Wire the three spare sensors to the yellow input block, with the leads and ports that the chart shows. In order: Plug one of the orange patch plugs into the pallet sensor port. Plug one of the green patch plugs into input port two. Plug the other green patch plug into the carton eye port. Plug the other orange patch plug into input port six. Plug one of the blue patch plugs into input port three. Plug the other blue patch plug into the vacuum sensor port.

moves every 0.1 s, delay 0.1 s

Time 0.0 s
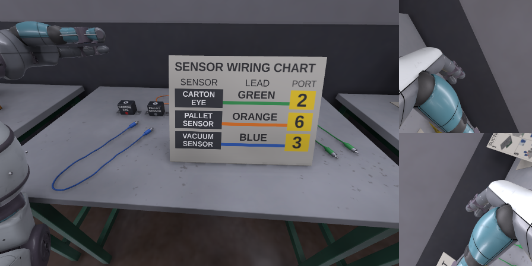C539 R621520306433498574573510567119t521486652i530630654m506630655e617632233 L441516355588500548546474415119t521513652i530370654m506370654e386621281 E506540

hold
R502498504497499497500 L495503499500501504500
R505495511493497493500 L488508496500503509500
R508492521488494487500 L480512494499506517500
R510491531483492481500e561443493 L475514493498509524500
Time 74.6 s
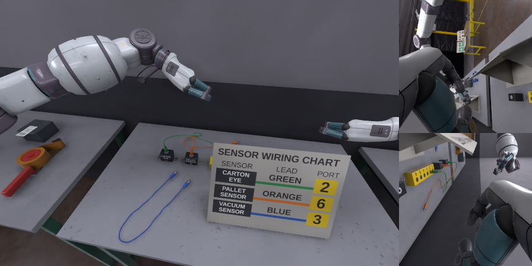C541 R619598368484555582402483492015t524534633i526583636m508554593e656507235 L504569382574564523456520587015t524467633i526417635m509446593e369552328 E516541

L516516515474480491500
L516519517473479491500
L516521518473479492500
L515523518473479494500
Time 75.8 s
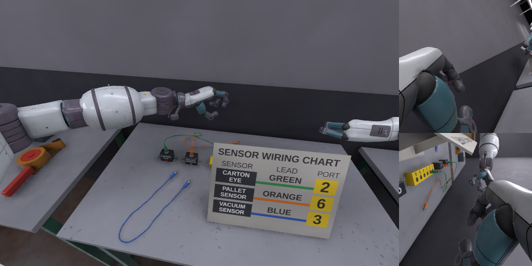C541 R619598368484555582402483492015t524534633i526583636m508554593e656507235 L522599402570571512436569465015t524467633i526417635m509446593e373563329 E516541

L512544512475475501500
L512548511475475502500
L511550511476475503500
L512554510476475503500
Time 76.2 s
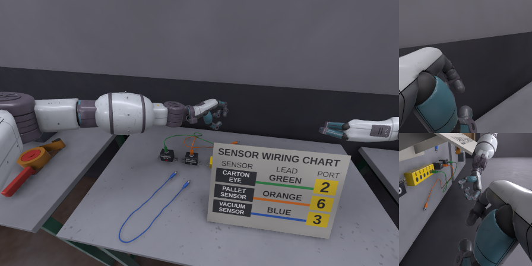C541 R619598368484555582402483492015t524534633i526583636m508554593e656507235 L526617407566575508455548425015t524467633i526417635m509446593e380559335 E516541

L512556509476474503500
L513557507478475503500e539513517
L513555505480476503500e539514515
L512546503484481502500e534514512
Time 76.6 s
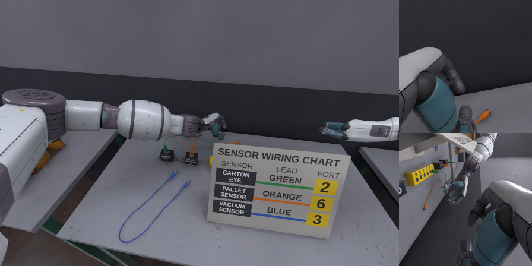C541 R619598368484555582402483492015t524534633i526583636m508554593e656507235 L531639411562578504485518403015t524467633i526417635m509446593e394562342 E516541

L509534501489486502500
L505518500494492502500
hold
L501500500
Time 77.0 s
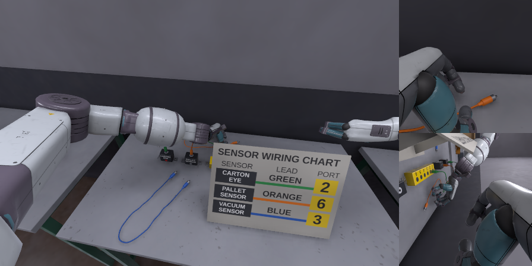C541 R619598368484555582402483492015t524534633i526583636m508554593e656507235 L534653412560580503505500400015t524467633i526417635m509446593e404567345 E516541

hold
L502501501
L509501502
L518502504
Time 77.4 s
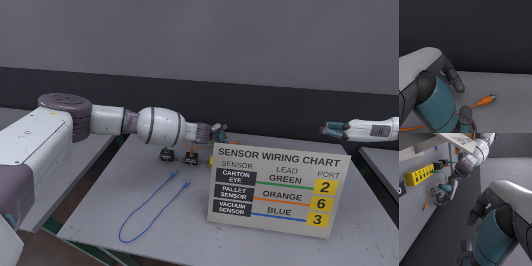C541 R619598368484555582402483492015t524534633i526583636m508554593e656507235 L535653412560580503506500400015t524467633i526417635m509446593e405567346 E516541

L526505505e525505507
L530508505e529506507
L522513503e523510504
L512516502e514512500
